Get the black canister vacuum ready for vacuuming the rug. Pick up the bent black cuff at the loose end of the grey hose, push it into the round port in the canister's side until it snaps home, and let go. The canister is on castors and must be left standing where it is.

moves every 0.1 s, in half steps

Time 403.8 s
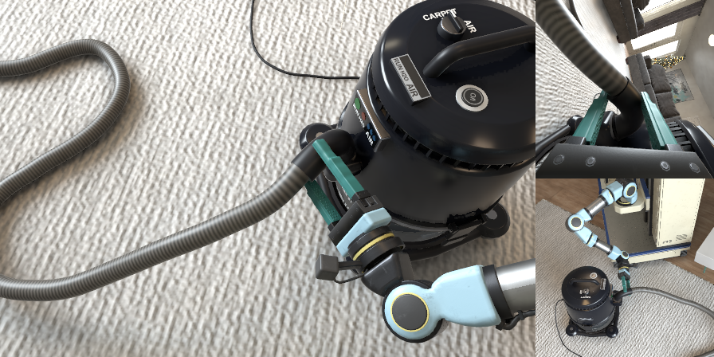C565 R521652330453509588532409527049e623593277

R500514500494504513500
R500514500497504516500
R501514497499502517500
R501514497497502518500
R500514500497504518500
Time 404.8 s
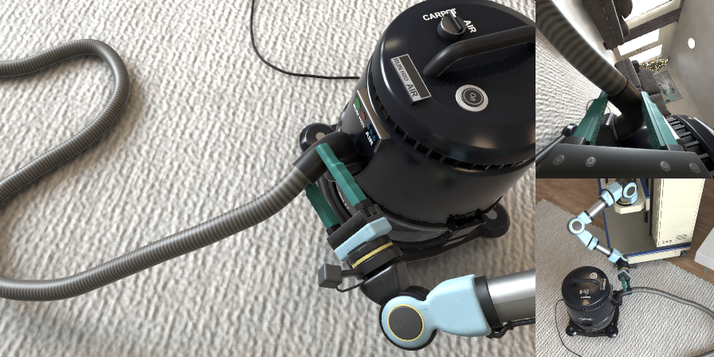C565 R521652329452496587542411519049e624602275

hold
hold
R498516501492502513500
R498516501493502517500
R499516503493502517500
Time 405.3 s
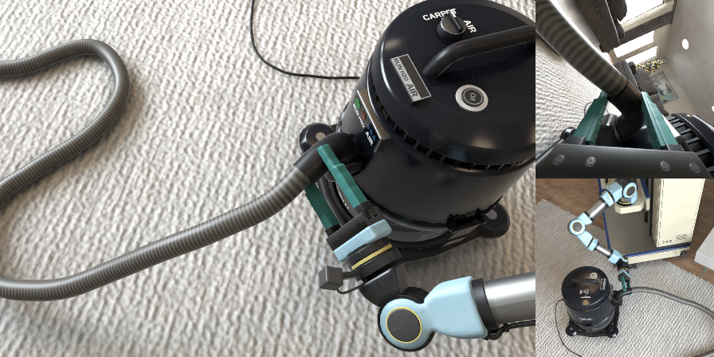C565 R522652329452491587546413516050e624605274

R497516503491502518500
R499516503491502518500
R499516503491502518500
R499516503490502516500
R499516503490502516500
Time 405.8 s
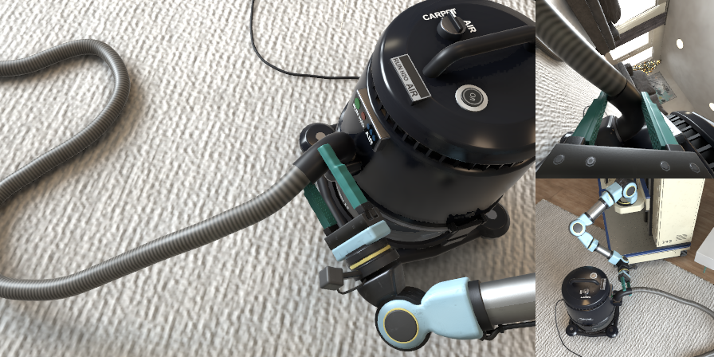C565 R521651329452487587550415515050e624607274

hold
hold
R501502502504504505500
R501492504514504498500
R502494506498504492500
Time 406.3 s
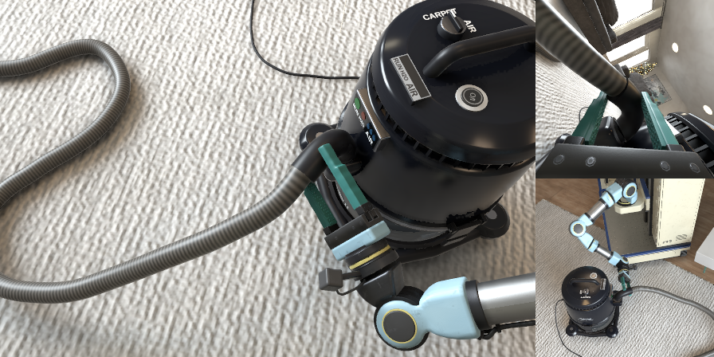C565 R521651329452483586549414511051e624608274

R501504504475502487500
R500510500463502485500
R500508500468502485500
R500506500480502492500
R503506501491502499500
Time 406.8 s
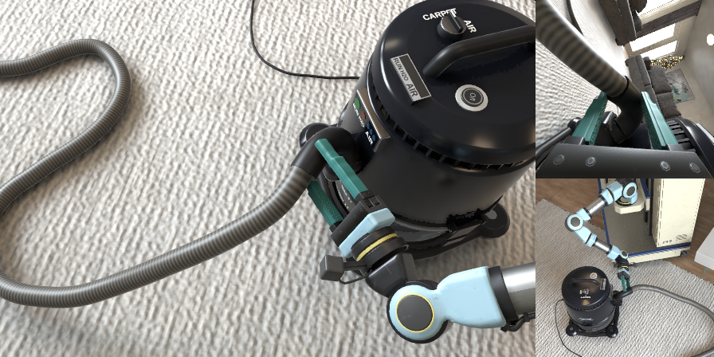C565 R521651329451508587535410528050e625594276

R503506501
hold
R501504502
R497494505494500502500
R493480504494498500500
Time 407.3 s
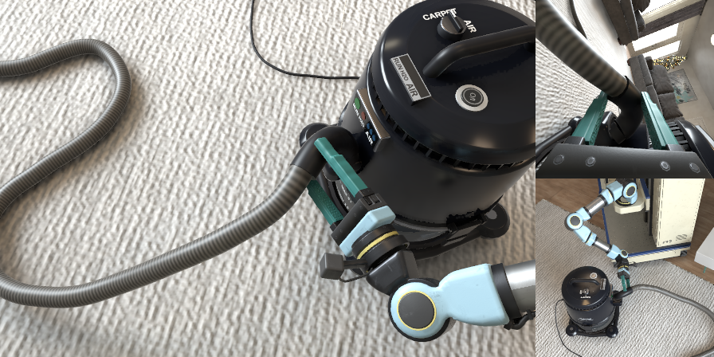C565 R521649330451510586533410530050e625592276

R488474502496498499500
R482476497495496497500
R471488488497494499500
R462500479498494501500
R459508471498494501500
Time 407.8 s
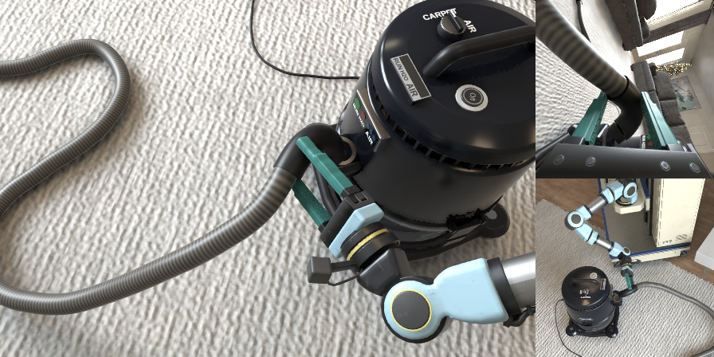C565 R513645326446513583528409532050e622586279

R458510469498494501500
R459516471498494501500
R457522470498492501500
R463528472499494503500
R469536476499494503500
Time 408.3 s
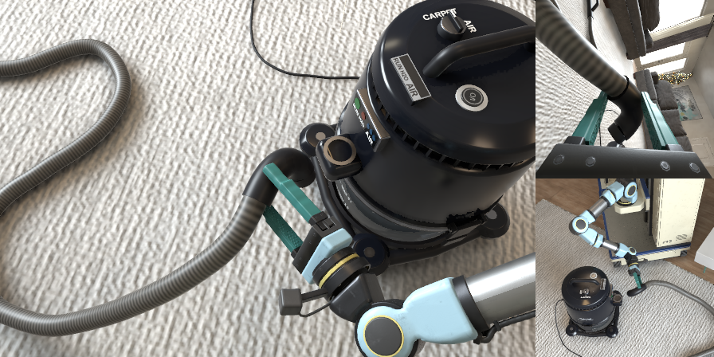C565 R504649318442513580524408532050e614591282

R477544482501494502500
R482550485501496502500
R487554487499496504500
R491552490499496504500
R493552492501498504500
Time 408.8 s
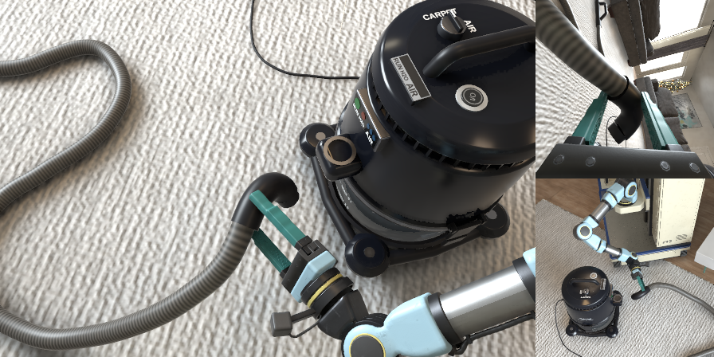C565 R499663313436510577522407531050e610602281

R491554490501498504500
R491554490501498502500
R491552492501498502500
R491554492501498502500
R491554492501496502500
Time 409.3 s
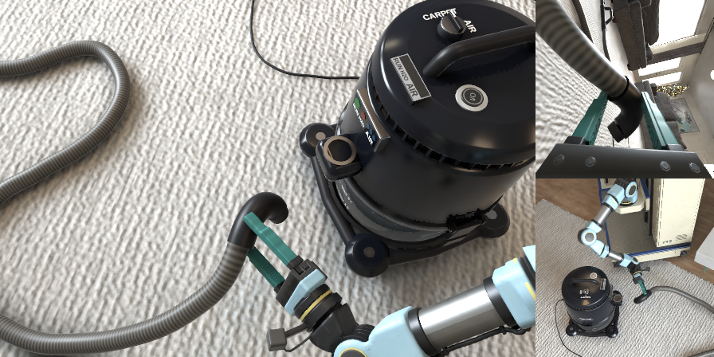C565 R497676311434507575522406528050e606614280

R493554492502496499500
R496556493501498497500
R496556495502498493500
R497556497501498491500e465504507
R499554498503498489500e454492515
